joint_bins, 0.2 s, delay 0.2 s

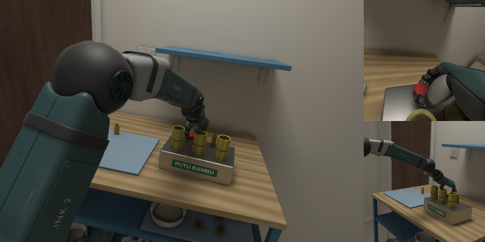R joints -2 26 86 25 34, 727 49 107, 17 34 -92, 91 -43 1, 26, tips 16 25 124, 25 67 126, 6 66 125. Torso joints 477. Camera 39 -225 458, 84 39 -37, 46 -88 12

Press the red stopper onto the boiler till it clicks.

128 129 129 126 128 32 128 128 128 128 128 128 128 128 128 128
